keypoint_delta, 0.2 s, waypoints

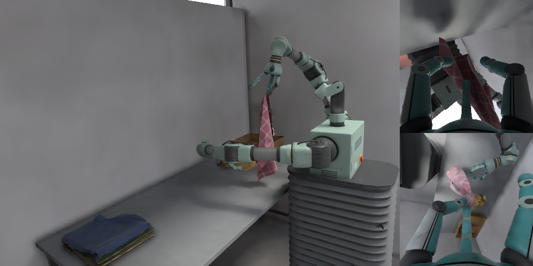R 348 177 1539, -27 96 0, -64 -17 75, 62, tips 0 -6 145, 86 50 138, -10 7 146. L 203 561 1573, 91 40 10, -10 -1 99, 60, tips 0 38 147, 33 -19 146, -33 -19 147. Base. Camera 1492, -2 24 97, 100 8 0

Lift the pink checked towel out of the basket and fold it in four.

R498500496492498512509502487t500509496i500500500m512492493 L503498508502503497497503488t500500500i501500500m500500500 B500500500
